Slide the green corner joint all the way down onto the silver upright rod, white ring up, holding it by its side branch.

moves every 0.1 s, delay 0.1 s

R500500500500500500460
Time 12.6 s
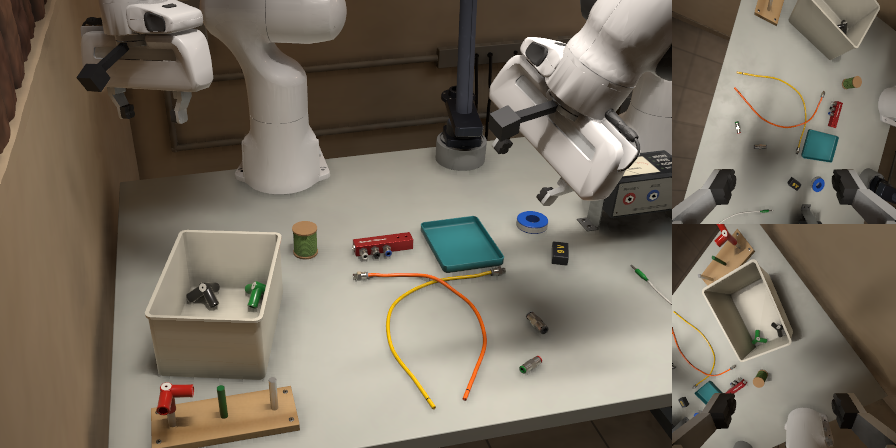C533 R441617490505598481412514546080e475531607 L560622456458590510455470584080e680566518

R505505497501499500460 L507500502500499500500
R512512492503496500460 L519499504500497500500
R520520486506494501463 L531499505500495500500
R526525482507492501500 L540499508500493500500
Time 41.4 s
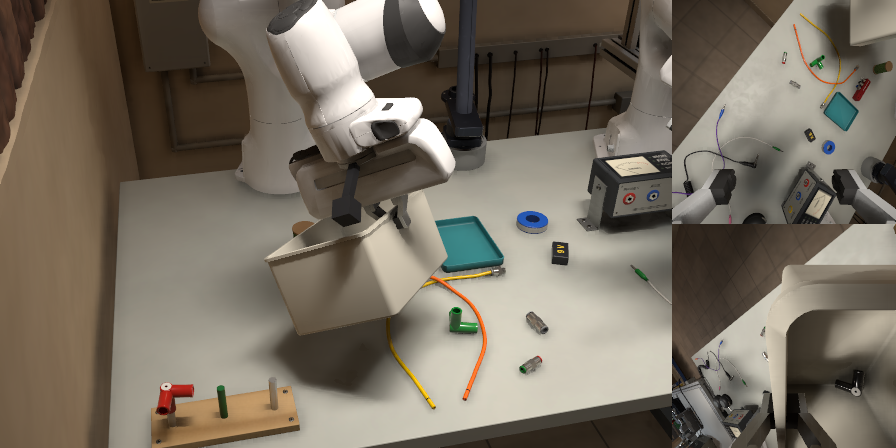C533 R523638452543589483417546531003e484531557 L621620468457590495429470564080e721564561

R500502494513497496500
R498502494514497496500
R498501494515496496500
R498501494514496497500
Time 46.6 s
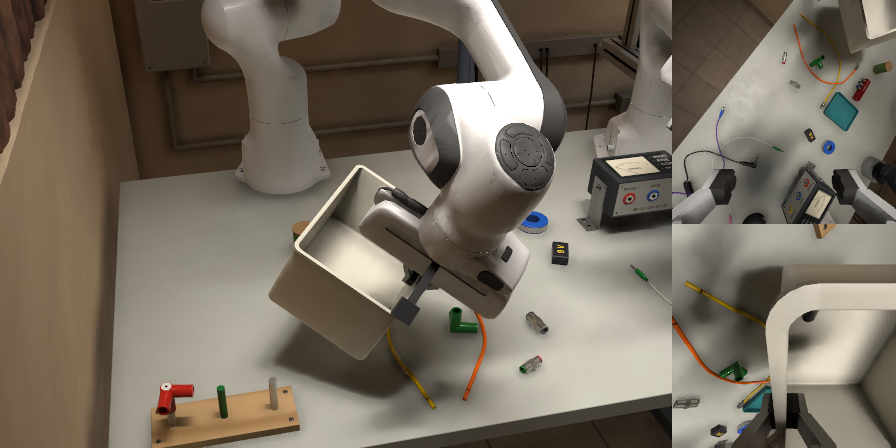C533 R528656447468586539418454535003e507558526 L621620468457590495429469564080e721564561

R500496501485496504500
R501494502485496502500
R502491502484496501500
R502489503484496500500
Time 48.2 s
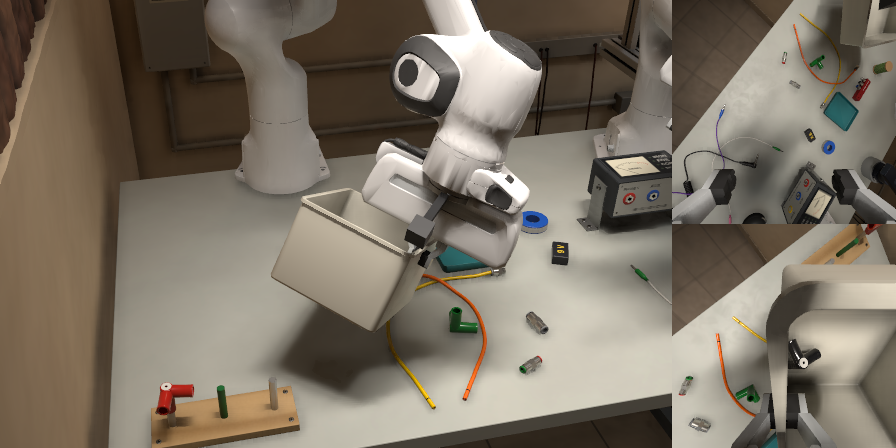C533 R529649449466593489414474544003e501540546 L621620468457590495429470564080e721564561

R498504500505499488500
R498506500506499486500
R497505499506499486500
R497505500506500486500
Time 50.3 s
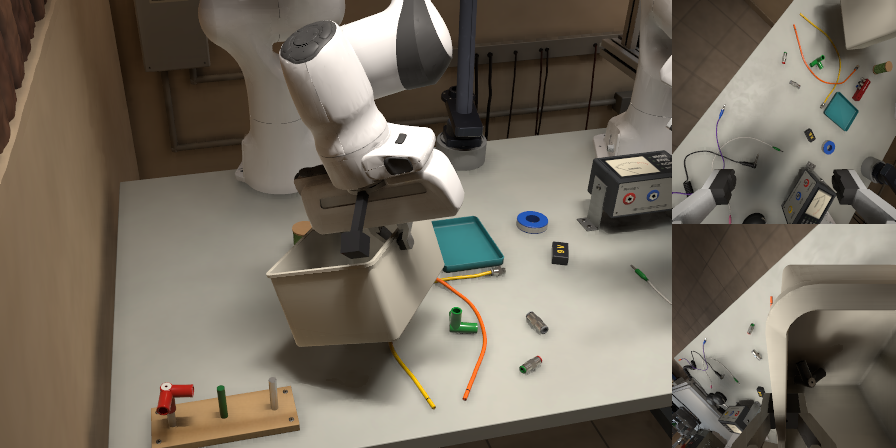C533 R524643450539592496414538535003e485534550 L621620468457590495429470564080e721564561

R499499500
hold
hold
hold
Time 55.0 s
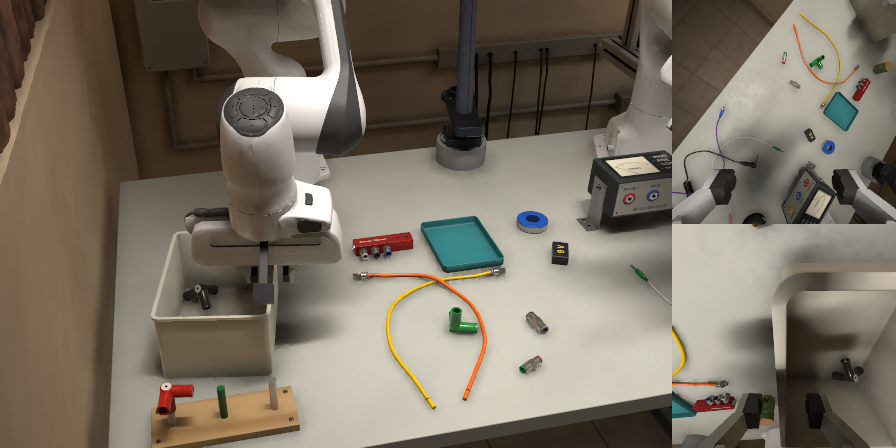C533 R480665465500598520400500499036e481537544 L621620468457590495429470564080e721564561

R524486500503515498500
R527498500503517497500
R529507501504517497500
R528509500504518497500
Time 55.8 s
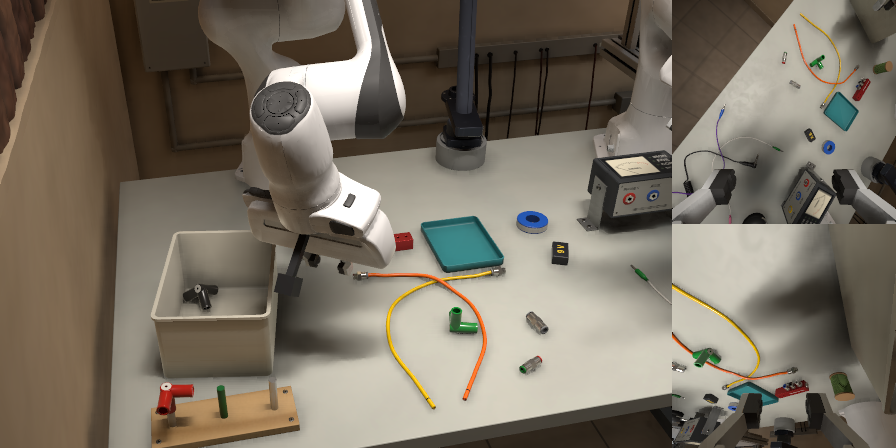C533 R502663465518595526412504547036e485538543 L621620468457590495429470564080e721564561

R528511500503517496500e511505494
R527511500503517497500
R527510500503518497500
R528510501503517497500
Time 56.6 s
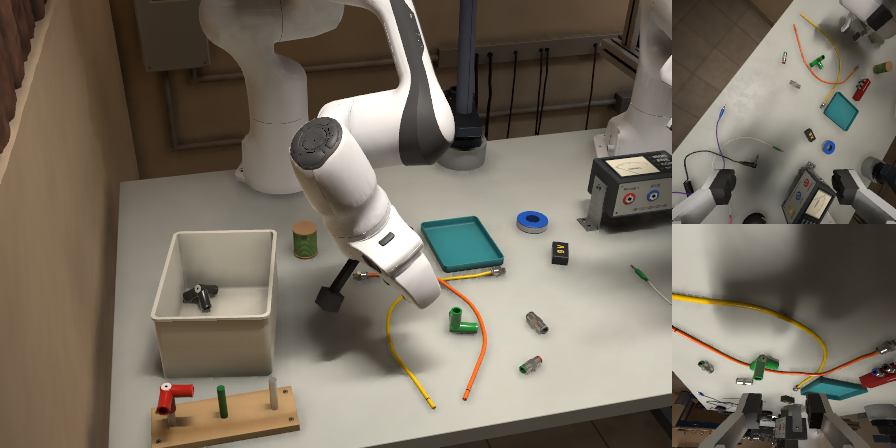C533 R527673465539590519451503587036e492543537 L621620468457590495429470564080e721564561

R527510500502516497500
R525510500503515497500
R519507499502512498500
R512505500501508499500
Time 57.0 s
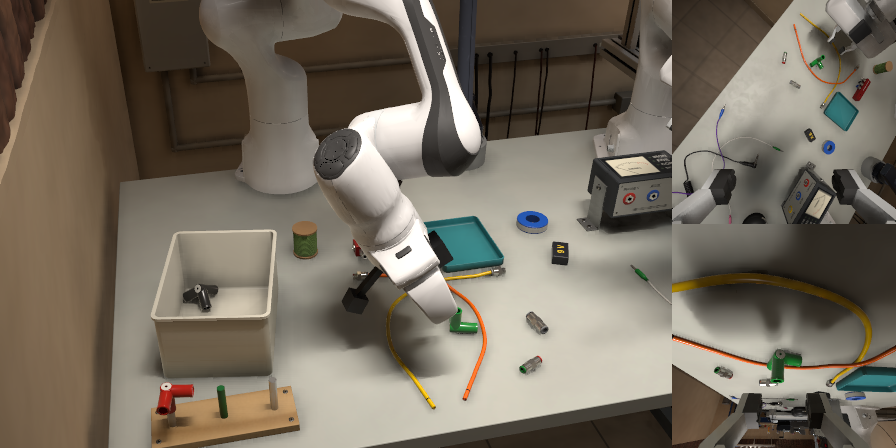C533 R539677465547587512475501597036e496546534 L621620468457590495429470564080e721564561

R506502500500504499500
hold
hold
hold
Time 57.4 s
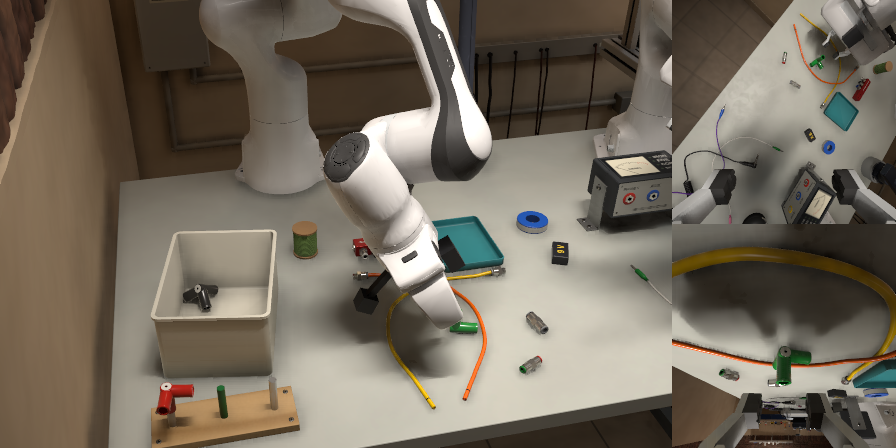C533 R542678465549587509483500598036e497547533 L621620468457590495429470564080e721564561

R506509501500500500500
R511518502500501500500
R513521504
R510516501500501500500
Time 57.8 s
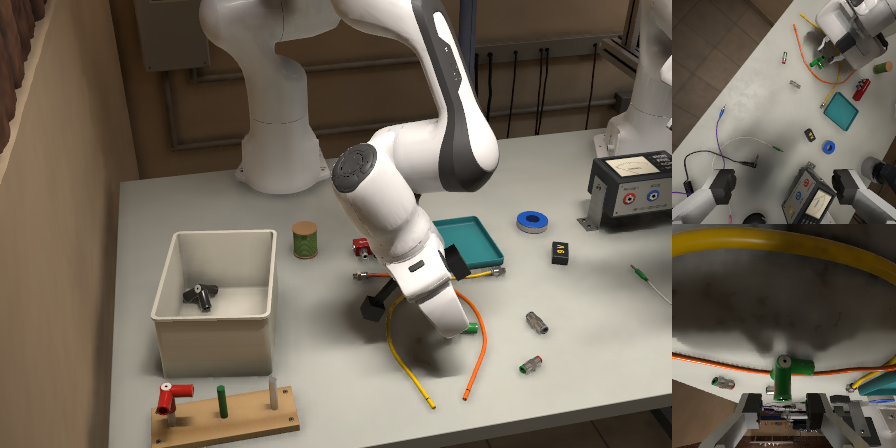C533 R545684465549587508483500599036e499549531 L621620468457590495429470564080e721564561

R506510502
hold
hold
R500500500500500500464
hold
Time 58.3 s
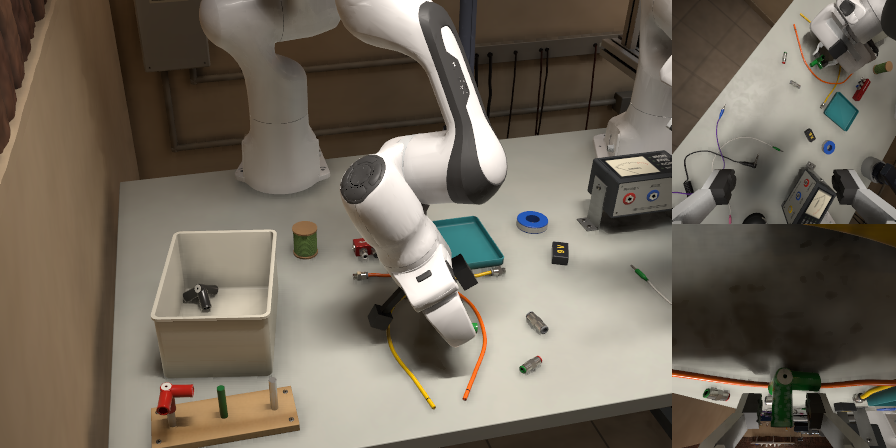C533 R547687466549587508484500599036e501552528 L621620468457590495429470564080e721564561

hold
hold
hold
hold
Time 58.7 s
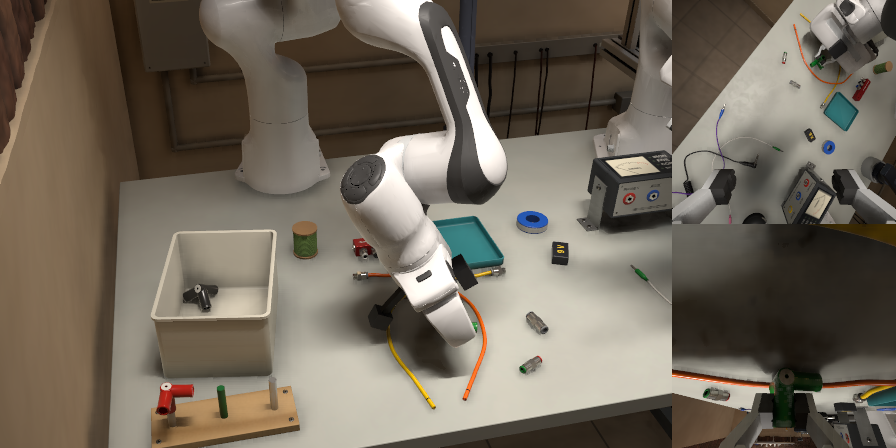C533 R547687466549587508484500599016e501552528 L621620468457590495429470564080e721564561

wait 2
R497489498499499502500
R493480496499499505500
R487481491498497510500
R480489490497495515500
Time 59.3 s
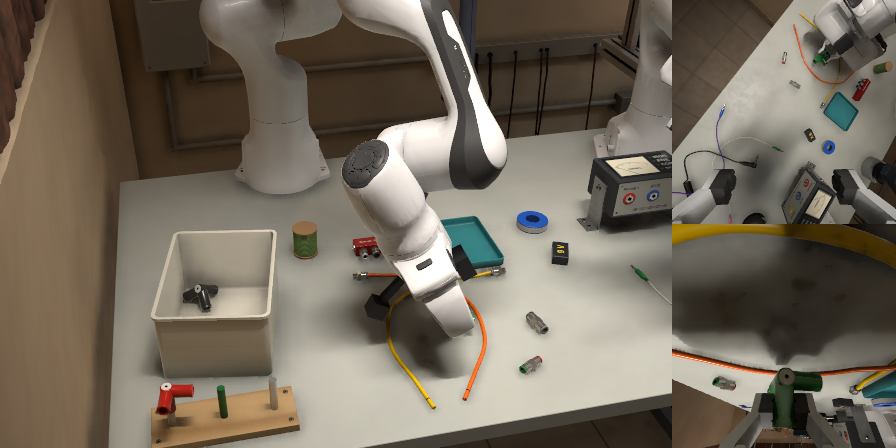C533 R545682464544589508482500598016e500549531 L621620468457590495429470564080e721564561

R476491487496495517500
R476491487495495518500
R477491487495494518500e513498511
R477491487495494518500
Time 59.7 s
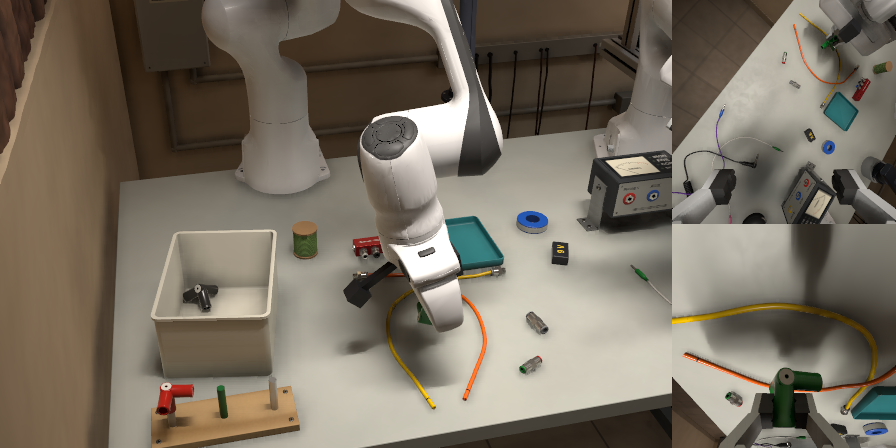C533 R535677459520598505474500597016e503547536 L621620468457590495429469564080e721564561

R477491486496495518500
R476492487496495518500
R476492487496494518500 Le497496501
R477491487495494518500
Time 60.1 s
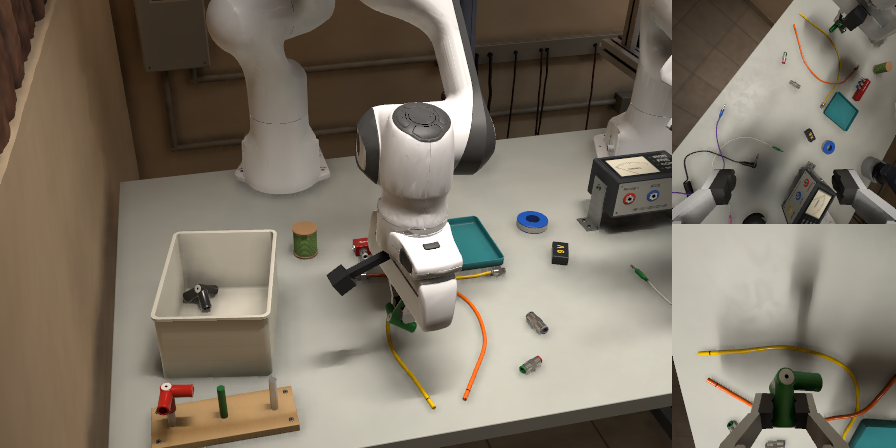C533 R524674453493600500466497594016e508547539 L621620468457590495429469564080e721564561

R477490486495494518500
R477491487496494518500
R476491487496495518500
R477491487496495518500
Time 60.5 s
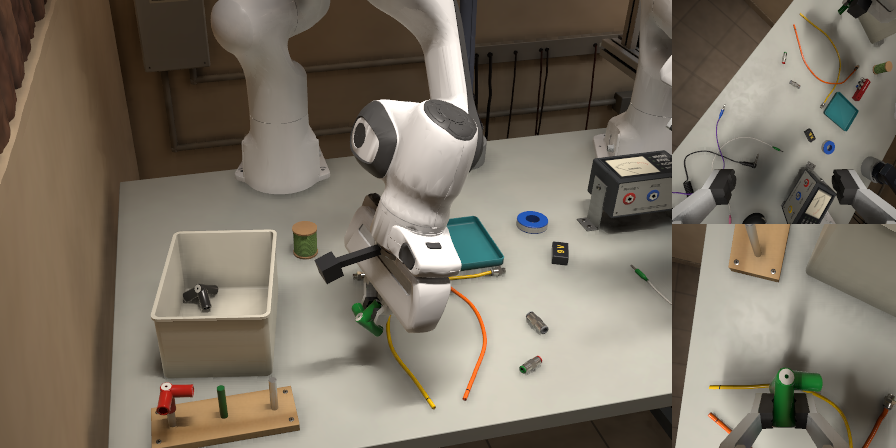C533 R514669447467594492459493591016e513548542 L621620468457590495429469564080e720563561

R477491487496495518500e520510505
R477490486496494518500
R477490486496494518500
R476491487495494518500
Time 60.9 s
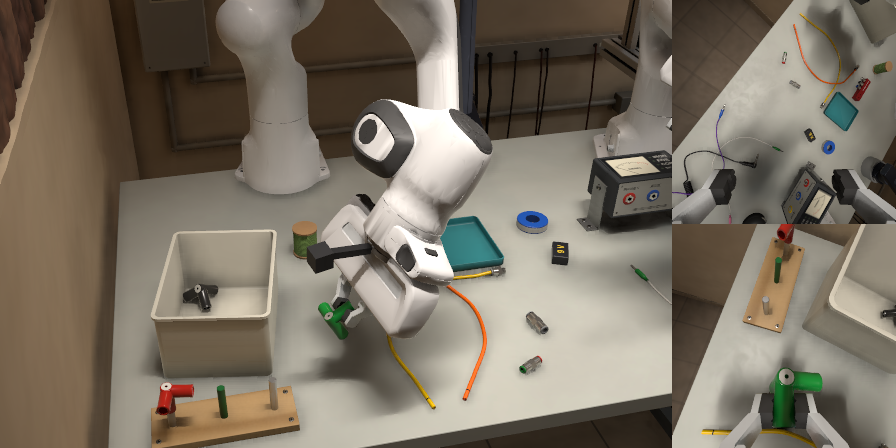C533 R503665441444581484454486588016e520552543 L621620468457590495429469564080e720563561

R477493487495494518500
R477495487496495518500
R478502487496495518500
R480508488496494516500
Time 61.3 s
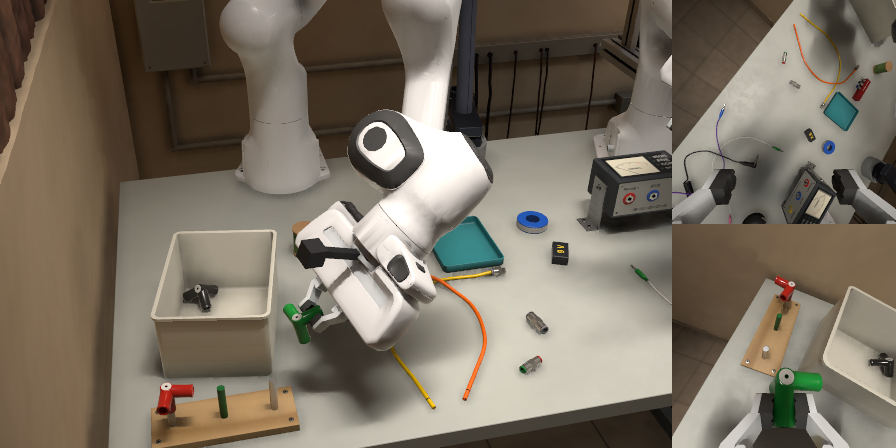C533 R493662435427563474452479585016e528558544 L621620468457590495429470564080e720563561

R485509491497495513500
R489507494498497509500e515522499
R495504497
hold
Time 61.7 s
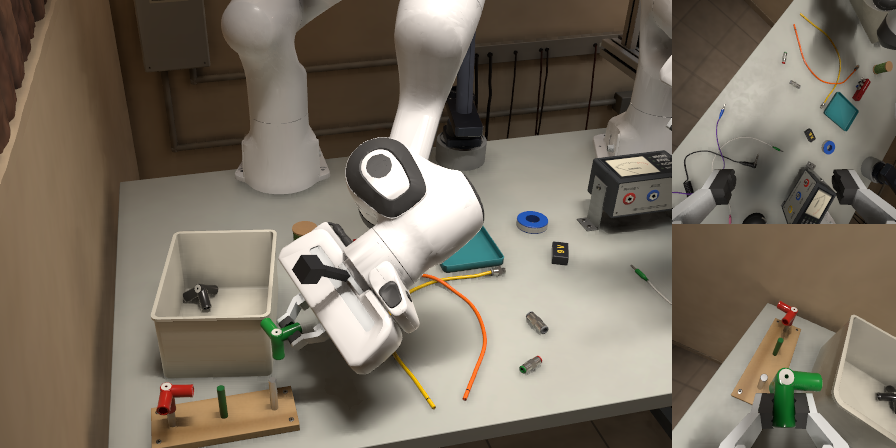C533 R487665432419548467451474583016e536570542 L621620468457590495429470564080e720563561

hold
hold
R498504494
R496507487
R496508489501500501500
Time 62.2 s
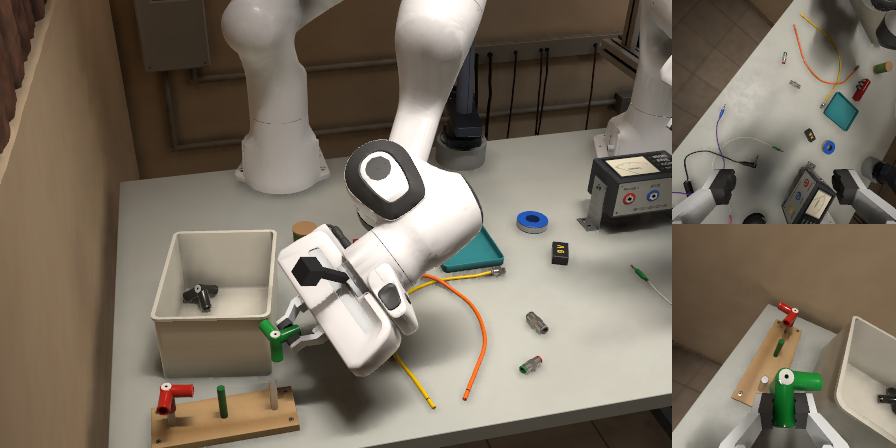C533 R486666431419549467451474583016e536571541 L621620468457590495429470564080e720563561

R498506494
R500506499
R500506500
R500506500
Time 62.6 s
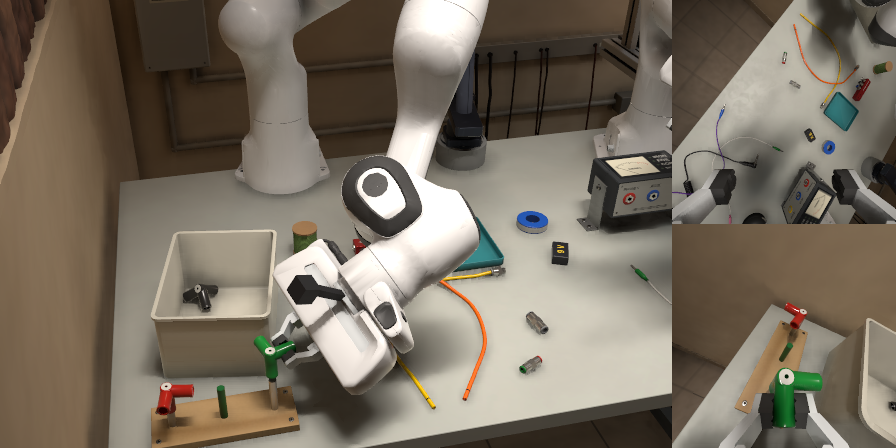C533 R485669428419548467451473583016e536574538 L621620468457590495429470564080e720563561

R499507500
R500509500
R500512501
R500512500
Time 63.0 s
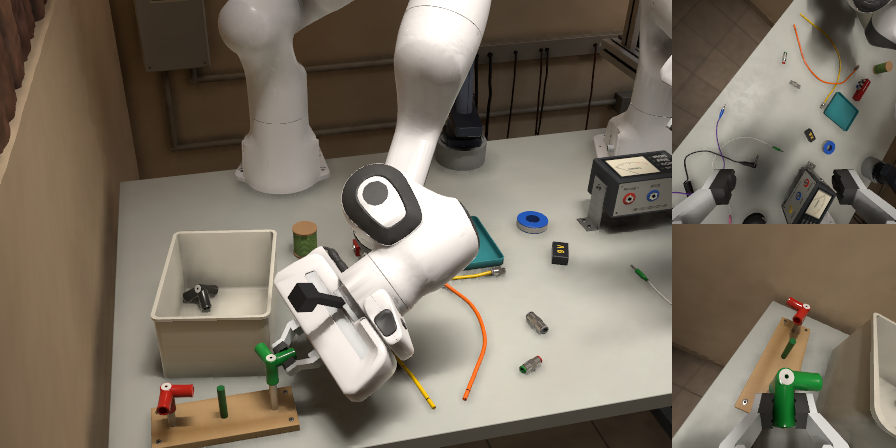C533 R485672428419548467451473583016e536577537 L621620468457590495429470564080e720563561

R500511500
R500506500
R500502500
hold
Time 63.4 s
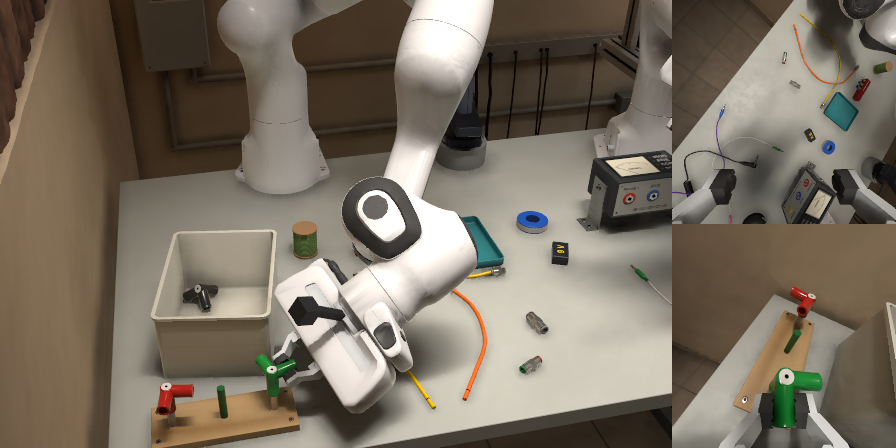C533 R485676428419548467451473583016e537579536 L621620468457590495429470564080e720563561

hold
R500500500500500500521
hold
hold
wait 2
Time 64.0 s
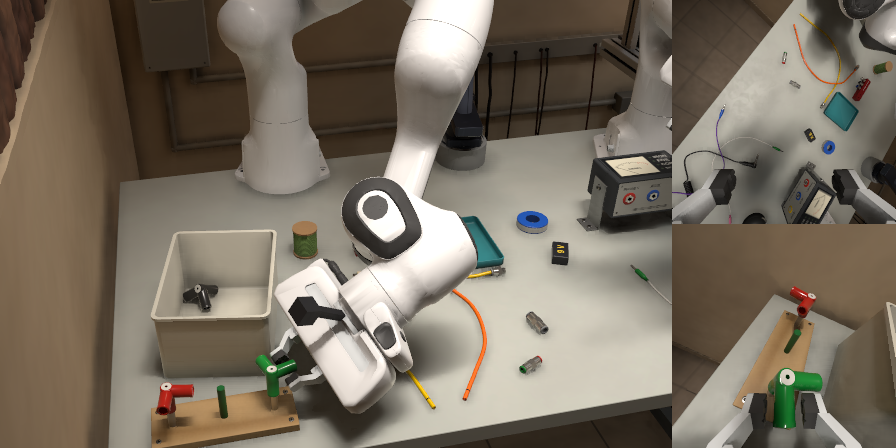C533 R485676428419548467451473583035e537579536 L621620468457590495429470564080e720563561

hold
R505497502
R514492505
R522484508
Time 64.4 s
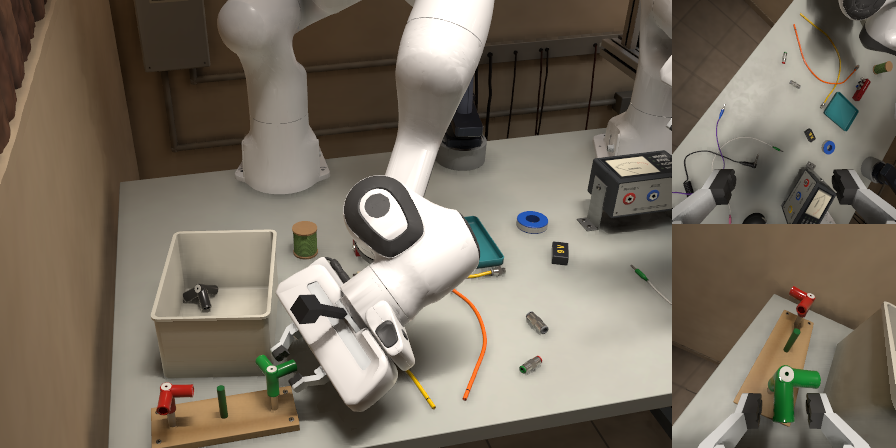C533 R487675428419548467451473583037e537579536 L621620468457590495429470564080e720563561

R525476511e504483520
R524470510
R521469509
R515472506
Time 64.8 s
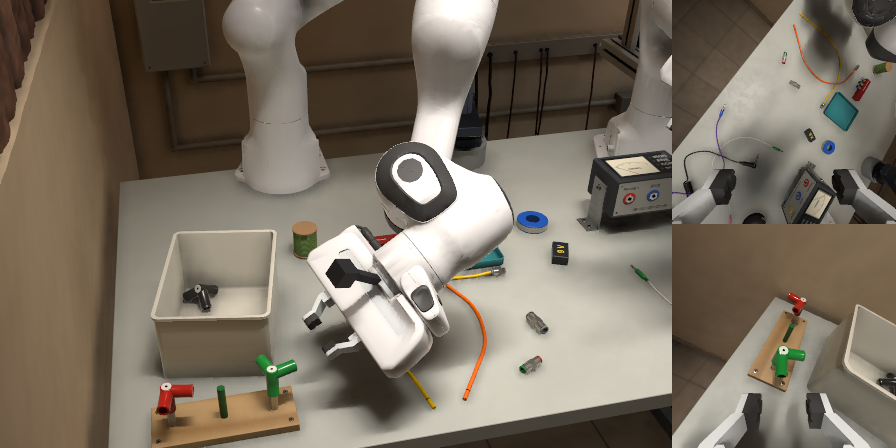C533 R497664432419548467450473583037e538571544 L621620468457590495429469564080e720563561

R511480505
R506489503
hold
R501499500
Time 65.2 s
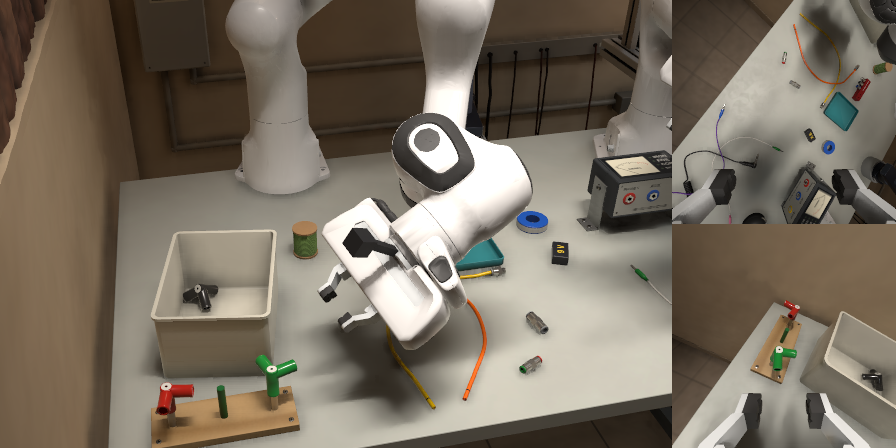C533 R501657434419548467451473583037e536565549 L621620468457590495429469564080e720563561

hold
hold
hold
hold
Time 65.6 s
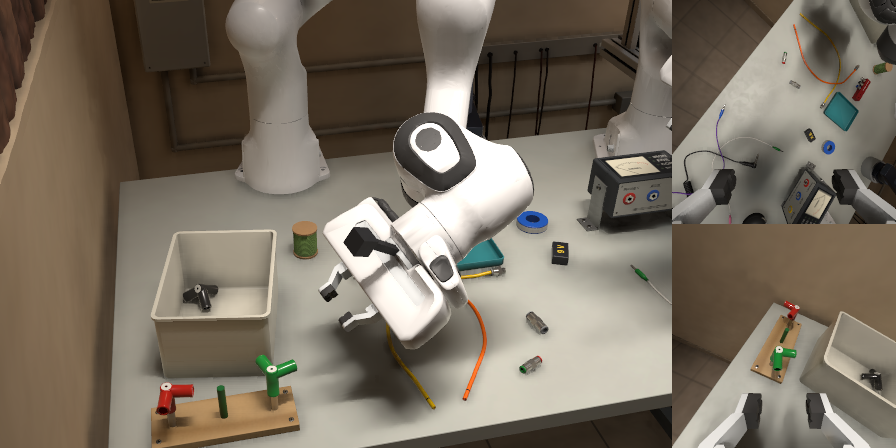C533 R501657434419548467451473583037e537565549 L621620468457590495429470564080e720563561

hold
hold
hold
hold
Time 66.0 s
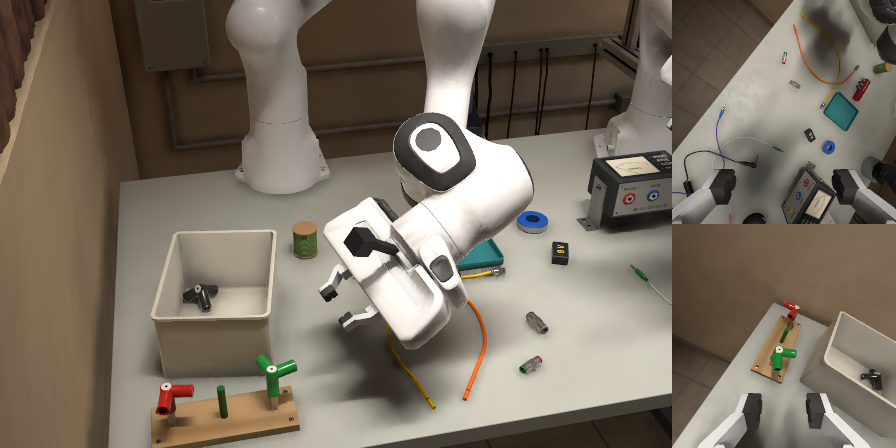C533 R501657434419548467451473583037e537565549 L621620468457590495429470564080e720563561

done
